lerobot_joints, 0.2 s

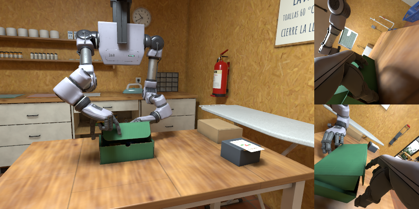R joints 40 -5 60 41 -93 -75, 595 -89 126, -3 14 -99, 11 99 13, 56, tips 15 -4 124, 25 97 126, 5 37 68, -11 40 66, -27 38 59. L joints -7 -6 102 59 -72 -102, 419 42 45, 46 -40 -80, -1 89 -45, 82, tips 15 2 124, 25 -95 125, 5 -95 125, -11 -40 66, -27 -37 59. Torso joints 539. Base. Camera 1350 -54 380, -96 22 -17, 22 98 2
{"right_j1.pos": 40.4, "right_j2.pos": -5.2, "right_j3.pos": 60.1, "right_j4.pos": 40.6, "right_j5.pos": -93.4, "right_j6.pos": -74.8, "right_grip.pos": 58, "right_thumb_x.pos": 14.9, "right_thumb_y.pos": -3.6, "right_thumb_z.pos": 124.1, "right_index_x.pos": 25.1, "right_index_y.pos": 97.4, "right_index_z.pos": 125.5, "right_middle_x.pos": 5.0, "right_middle_y.pos": 37.0, "right_middle_z.pos": 68.4, "right_ring_x.pos": -11.3, "right_ring_y.pos": 40.4, "right_ring_z.pos": 66.4, "right_little_x.pos": -27.1, "right_little_y.pos": 37.9, "right_little_z.pos": 59.2, "left_j1.pos": -7.1, "left_j2.pos": -6.1, "left_j3.pos": 102.3, "left_j4.pos": 59.4, "left_j5.pos": -71.7, "left_j6.pos": -102.4, "left_grip.pos": 85, "left_thumb_x.pos": 15.0, "left_thumb_y.pos": 1.9, "left_thumb_z.pos": 124.1, "left_index_x.pos": 24.9, "left_index_y.pos": -94.9, "left_index_z.pos": 125.4, "left_middle_x.pos": 5.0, "left_middle_y.pos": -95.3, "left_middle_z.pos": 125.2, "left_ring_x.pos": -11.3, "left_ring_y.pos": -39.7, "left_ring_z.pos": 65.7, "left_little_x.pos": -27.0, "left_little_y.pos": -37.4, "left_little_z.pos": 59.1, "t1.pos": 538.8, "forward.pos": 0.0, "left.pos": 0.0, "turn_left.pos": 0.0}

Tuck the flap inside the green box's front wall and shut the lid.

{"right_j1.pos": 41.9, "right_j2.pos": -5.3, "right_j3.pos": 56.4, "right_j4.pos": 40.1, "right_j5.pos": -94.8, "right_j6.pos": -73.1, "right_grip.pos": 57, "right_thumb_x.pos": 14.9, "right_thumb_y.pos": -3.5, "right_thumb_z.pos": 124.1, "right_index_x.pos": 25.1, "right_index_y.pos": 96.5, "right_index_z.pos": 125.9, "right_middle_x.pos": 5.0, "right_middle_y.pos": 36.8, "right_middle_z.pos": 68.6, "right_ring_x.pos": -11.4, "right_ring_y.pos": 40.4, "right_ring_z.pos": 66.1, "right_little_x.pos": -27.3, "right_little_y.pos": 37.8, "right_little_z.pos": 58.6, "left_j1.pos": -7.0, "left_j2.pos": -6.2, "left_j3.pos": 102.3, "left_j4.pos": 59.3, "left_j5.pos": -71.5, "left_j6.pos": -102.3, "left_grip.pos": 85, "left_thumb_x.pos": 15.0, "left_thumb_y.pos": 1.8, "left_thumb_z.pos": 124.1, "left_index_x.pos": 24.8, "left_index_y.pos": -94.4, "left_index_z.pos": 125.3, "left_middle_x.pos": 5.0, "left_middle_y.pos": -95.1, "left_middle_z.pos": 126.0, "left_ring_x.pos": -11.6, "left_ring_y.pos": -40.4, "left_ring_z.pos": 65.1, "left_little_x.pos": -27.4, "left_little_y.pos": -37.3, "left_little_z.pos": 58.5, "t1.pos": 538.7, "forward.pos": 0.0, "left.pos": 0.0, "turn_left.pos": 0.0}
